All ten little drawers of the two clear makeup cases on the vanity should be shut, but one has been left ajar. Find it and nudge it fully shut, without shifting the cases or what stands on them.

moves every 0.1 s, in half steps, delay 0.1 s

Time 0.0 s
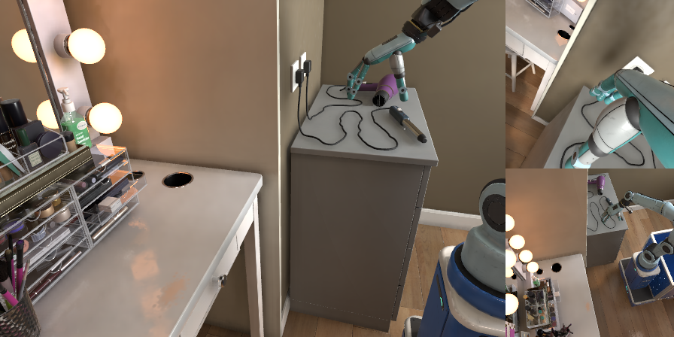C528 R584572484500600500404500529114t518487647i525624648m505625649r485625645l467623622e634483377

hold
Rt508504502i500504499m500501500
Rt544531501i502518492m500511498r500505499l500501500
Rt568567484i504534480m500527495r498514495l497505497
Rt557595460i506539472m500540486r496534483l492512492
Rt510600445i505527477m501542476r495538476l488519484
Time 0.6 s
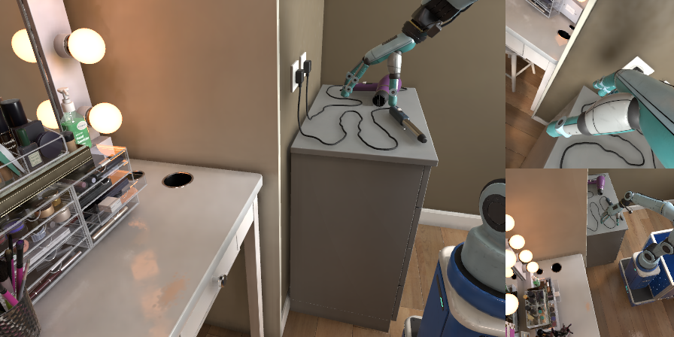C528 R584572484500600500404500530085t589552632i529656630m505654643r483643638l463628619e634483377

Rt478571457m501522484r497522485l489519481
Rt477532482i501504495m500511490r498511489l495507493
Rt488508497m500502498r499506493l498502497
Rt494496507i501493506m500472518r500491508l500496503
Rt490486516i503479516m500403519r504431526l504467519
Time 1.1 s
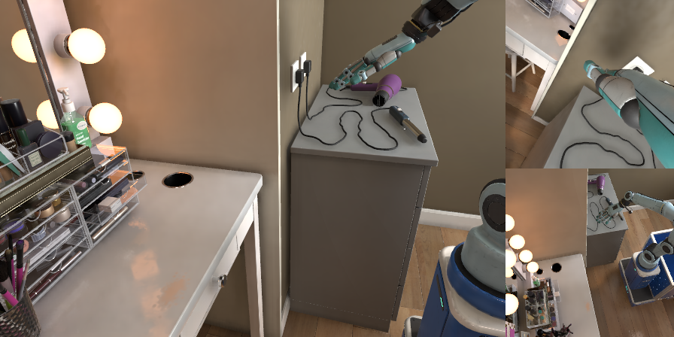C528 R584572484500600500404500530030t568620593i532664624m505671632r479668620l454641608e634483377

Rt482479519i504478516m501376471r508382494l514420507
Rt474479513i502480512m501412428r508397441l520409465
Rt480489504i500486507m501470437r505452429l512443440
Rt490498497i499489505l508485458
Rt498497501m500501494l503500487
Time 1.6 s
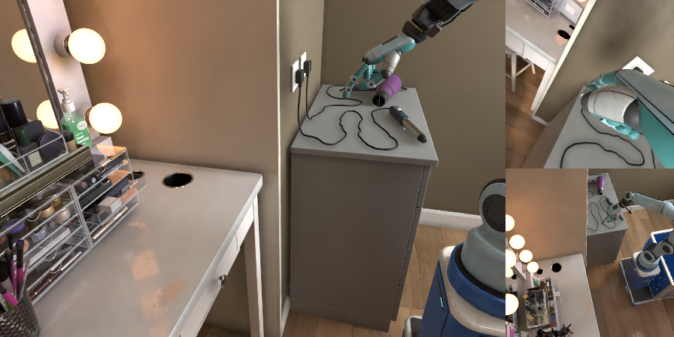C528 R584572484500600500404500530000t540596611i535635643m506548579r488544576l473543574e634483377

Rt500496503r500500497l501502495
R497502490t500496503
R492504473500498502500r500500499
R487508455500496506500l500500499
R482510443501494508500
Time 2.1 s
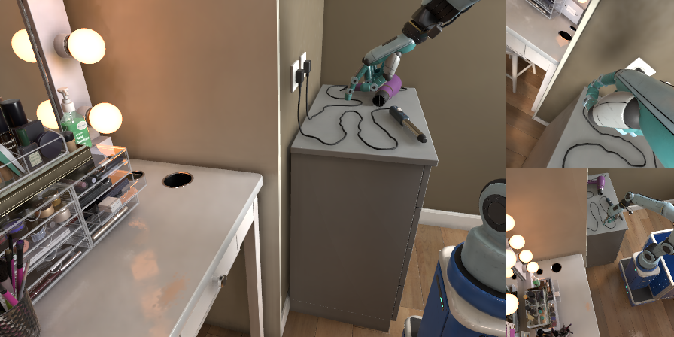C528 R583573480499600500404499529000t539593613i534631644m506548576r488545570l474545565e635484374

R475512430501494508500
R467514422501494508500
R460518411499492510500
R452522403499492512500
R445524394501490514500
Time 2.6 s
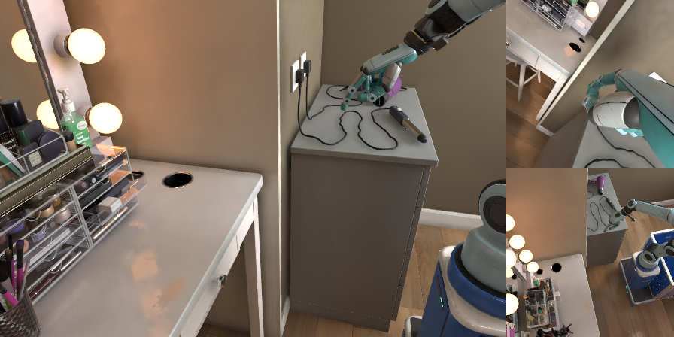C528 R577576466494600500403494524000t539593613i534631644m506548576r488545570l474545565e639486364

R437526392501490514500
R427528391501490516500
R421530394499490516500
R415532398499490516500
R410532402499490516500
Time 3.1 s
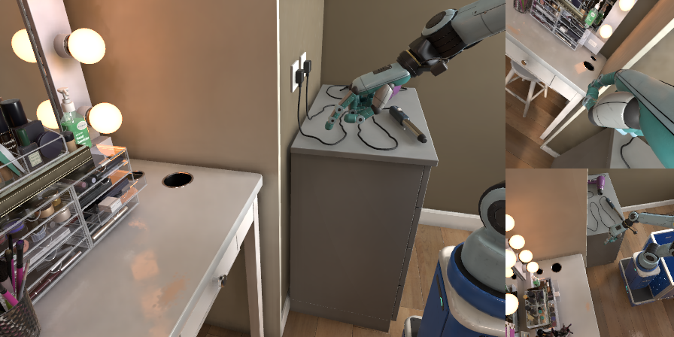C528 R560582442483599500403484517000t539593613i534631644m506548576r488545570l474545565e654491355

R406532405501488516500
R400532411501488516500
R395534417501488516500
R391536420499490518500
R387536426499490518500
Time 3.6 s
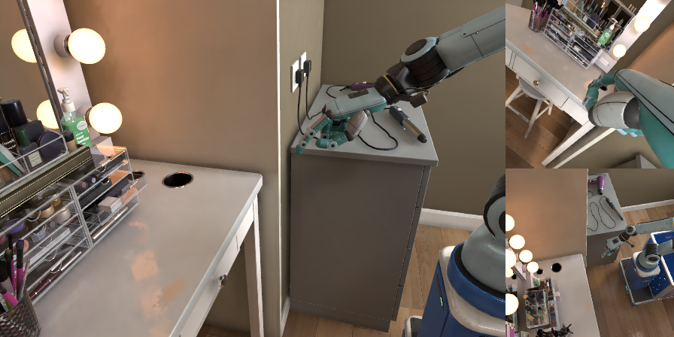C528 R538589423474597500404474509000t539593613i534631644m506548576r488545570l474545565e661492369

R382536434499490518500
R378538440501490516500e439534572
R375538445501490516500e430546563
R371538451501490518500e422560553
R368538459501490518500
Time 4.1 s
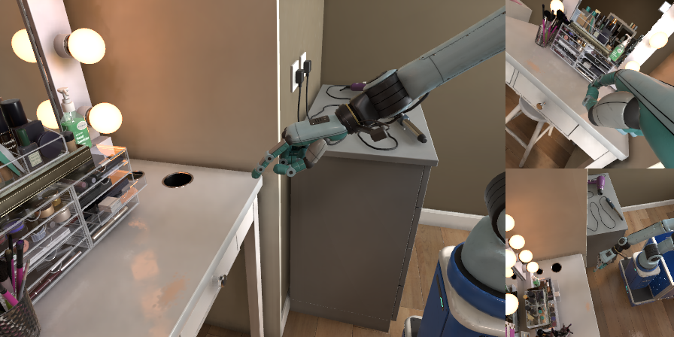C528 R513597410465593498406465502000t539593613i534631644m506548576r488545570l474545565e649498384

R366540467501490518500
R366540473501490518500
R367540481501490518500
R371536487501490516500
R380534496501492516500e398562525
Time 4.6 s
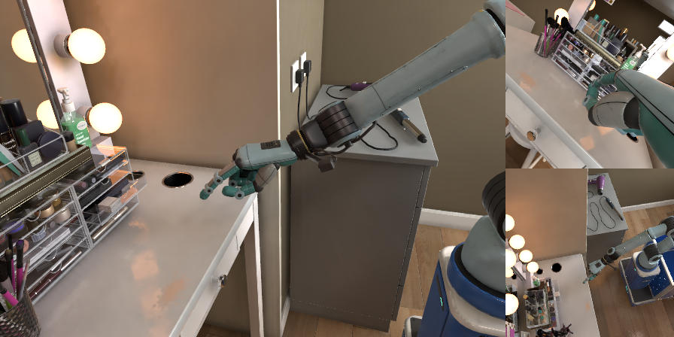C528 R485605405456589495411455494000t539593613i534631644m506548576r488545570l474545565e628512391

R390532501501492514500e404554524
R401528505501494514500
R411524510499494512500
R425520513499494510500
R435518516499496510500
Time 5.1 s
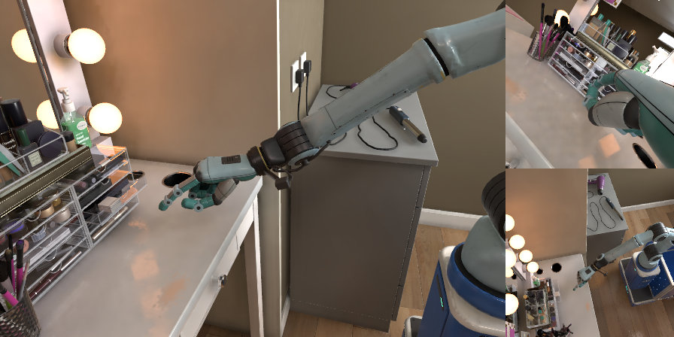C528 R466610405450586493414449490000t539593613i534631644m506548576r488545570l474545565e612520395

R447514514
R459512513502498506500
R473508510
hold
R494500502
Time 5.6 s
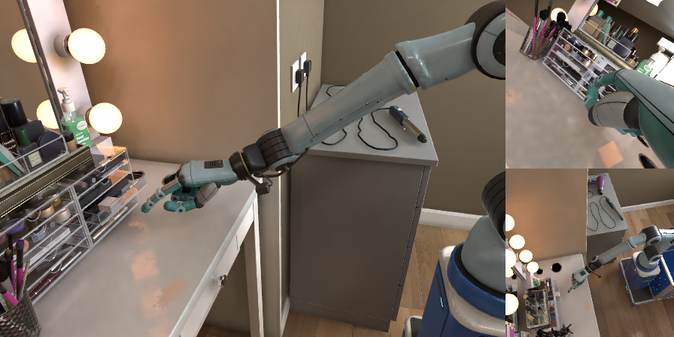C528 R456613407447584492416446488000t539593613i534631644m506548576r488545570l474545565e602525397

R498500500500500502500
hold
hold
R484498501
R470498500
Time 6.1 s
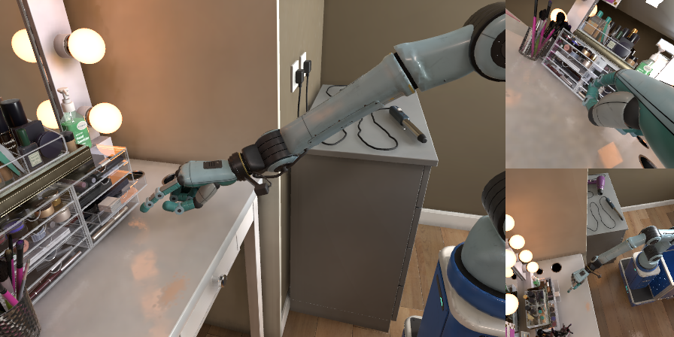C528 R456613407446584492417446488000t539593613i534631644m506548576r488545570l474545565e602526397

R456498501
R454498501
R454498503
R456500505
R455498509
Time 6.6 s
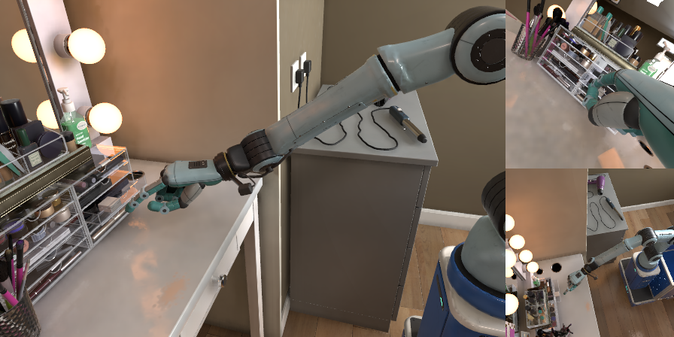C528 R446613408446584492417446488000t539593613i534631644m506548576r488545570l474545565e593527399

R455500511
R457500513
R457498513e459504511
R459498513
R459500513
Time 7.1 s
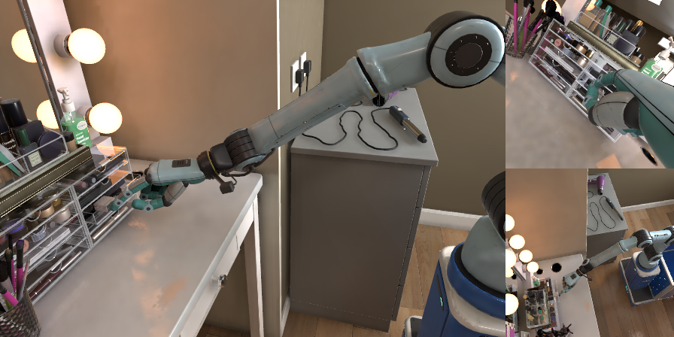C528 R437613410446584492417446488000t539593613i534630645m506548576r488545570l474545565e585528401

R465500512
R469500510
R477500508
R484500505
R490500503i499503499
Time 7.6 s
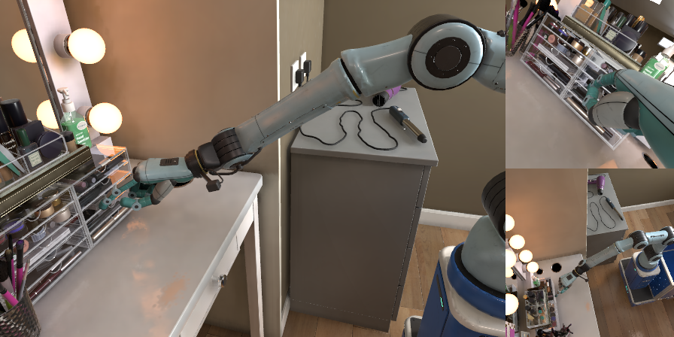C528 R431612412446584492417445487000t539593613i536627646m506548576r488545570l474545565e580530402

Ri498505498
Ri498507497
Ri497508497
hold
Ri496509497
R506500498i496509497
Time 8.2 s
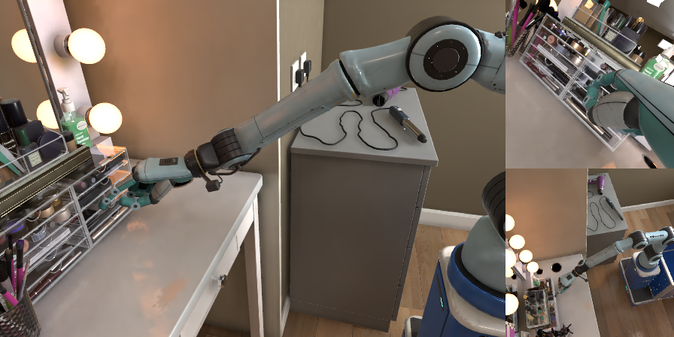C528 R431612412445583492418445487000t539593613i536627645m506548576r488545570l474545565e580530403

R527498492i495508497
R551490483i495508497
R578480475i498504499
R594468468i502498501
R602450467i503495502e602450473
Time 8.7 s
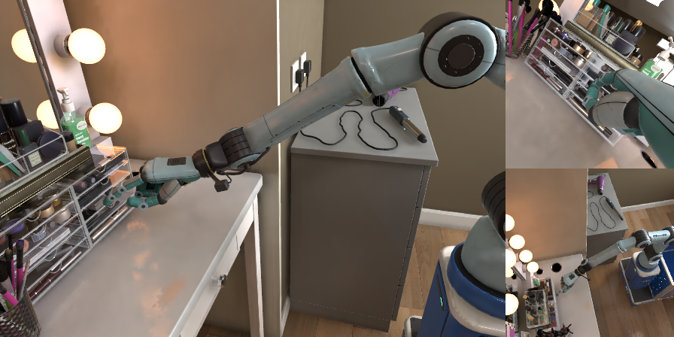C528 R439611409446584492417445488000t539593613i531636642m506548576r488545570l474545565e590527400

R598438469e602444475
R588432472e594442476
R570436477
R551448483
R533464490
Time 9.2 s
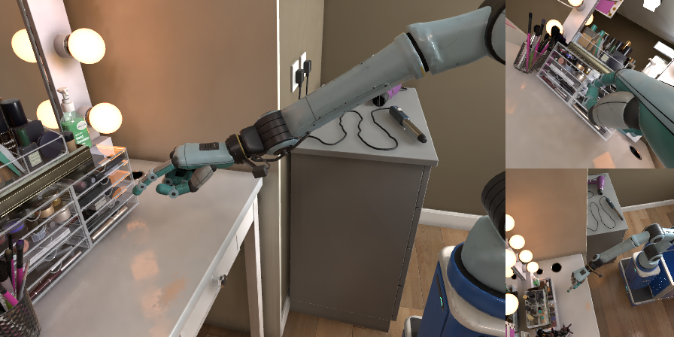C528 R456599404445583493417445488000t539593613i534631644m506548576r488545570l474545565e607519396

hold
R506492496
hold
hold
hold
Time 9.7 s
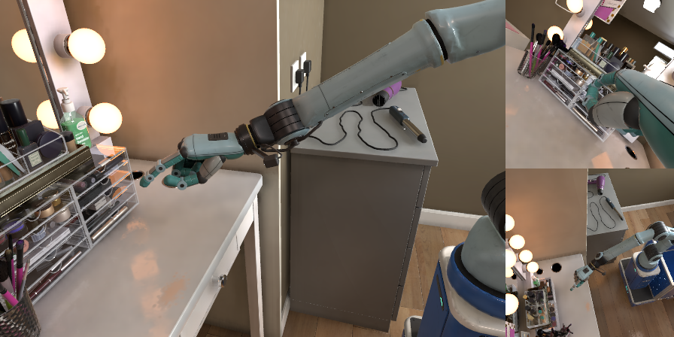C528 R461595403446584492417446488000t539593613i534631644m506548576r488545570l474545565e612515394

hold
Rt500492509i499499501m500498505r500500501
Rt496469526i496497502m500499526r500495512l501497506
Rt489429537i493495504m499530562r498511553l502496530
Rt483418526i493494503m499569564r496553572l498523558
Rt484433508r496582554l491570552
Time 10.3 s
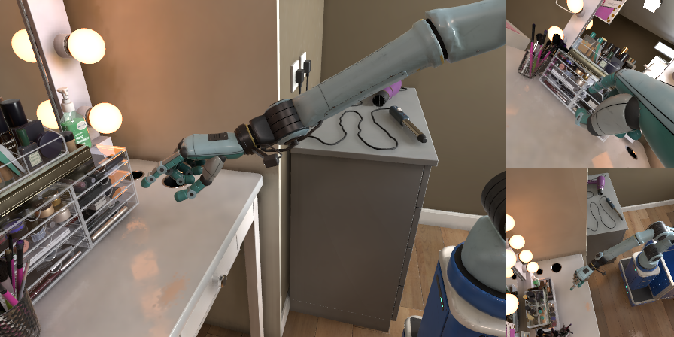C528 R461595403446584492417446488032t532543648i528628647m506560627r488544609l476539587e611515394

Rt489461496m499539509r498567519l491574525
Rt495481495m500520500r501532499l496551496
Rr501510498l500516494
Rl501507497
Rm500502500l501502499
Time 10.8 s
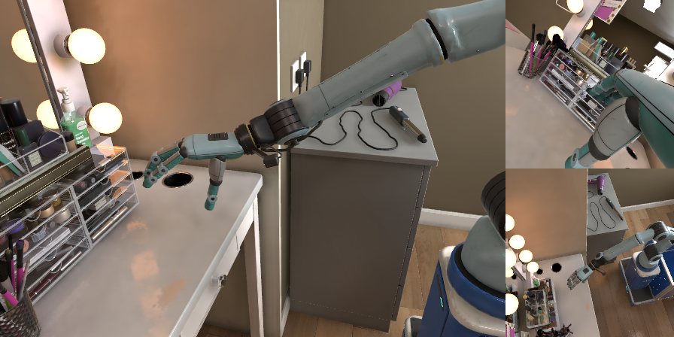C528 R461595403446584492417446488114t518488647i525624648m505624649r485625645l467621623e611515394

Rl500502499
Rl500502499
Rl500501500
Rl500501500
hold
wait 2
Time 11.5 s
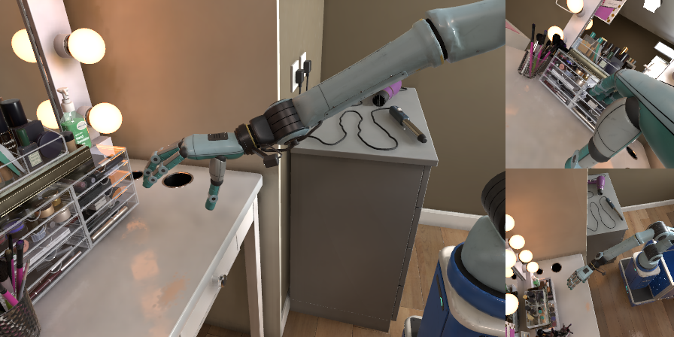C528 R461595403446584492417446488114t518487647i525624648m505625649r485625645l467622623e611515394

hold
hold
hold
hold
hold
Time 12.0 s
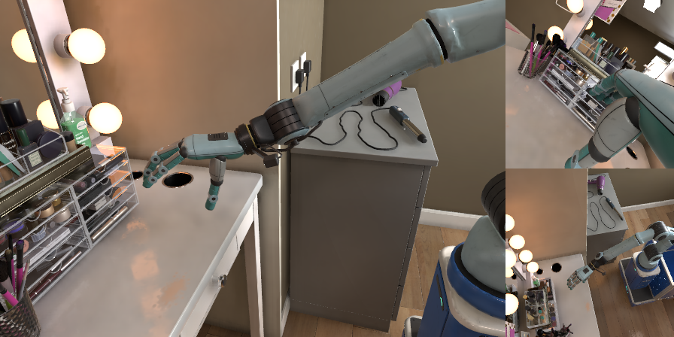C528 R461595403446584492417446488114t518487647i525624648m505625649r485625645l467623622e611515394

hold
hold
hold
hold
hold
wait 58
done
